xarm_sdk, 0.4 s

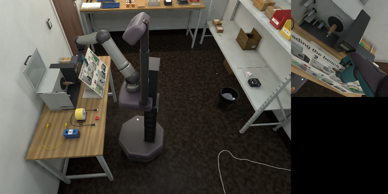R 529 -217 1051, -49 -7 -87, 86 13 -50, 0, tips 15 40 124, 21 53 125, 4 53 125, -13 54 121, -28 53 109. Base. Camera -174 949 2115, 9 -63 -77, -99 -14 0
arm.set_servo_cartesian([529.3, -216.9, 1050.8, -150.2, -0.2, 98.7])
arm.set_gripper_position(0)
arm.move_thumb(15.1, 40.3, 123.6)
arm.move_index(21.3, 52.8, 124.5)
arm.move_middle(4.1, 53.3, 124.9)
arm.move_ring(-12.6, 53.6, 121.3)
arm.move_little(-27.7, 53.0, 109.1)
base.move(0.0, 0.0, 0.0)

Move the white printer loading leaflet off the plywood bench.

arm.set_servo_cartesian([523.3, -218.3, 1054.8, -151.7, 0.3, 98.3])
arm.move_thumb(20.1, 75.4, 104.2)
arm.move_index(19.6, 34.6, 115.1)
arm.move_middle(4.9, 42.7, 119.0)
arm.move_ring(-11.6, 48.8, 119.3)
arm.move_little(-26.8, 51.1, 108.3)
